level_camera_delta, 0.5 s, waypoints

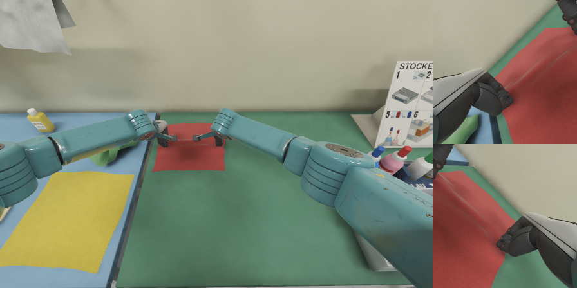R 10 562 498, 0 100 0, -2 0 100, 0, tips 11 45 123, 21 45 124, 4 56 124. L -193 563 493, 0 100 0, 3 1 -100, 0, tips 12 -44 121, 21 -44 124, 5 -51 123. Base. Head 0 49. Camera 576, 0 75 66, 100 0 0

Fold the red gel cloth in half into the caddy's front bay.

R501502499500500500500t505502502i500502501m500493501 L500499501t507475488i497518490m500506497 B500500500 E499500
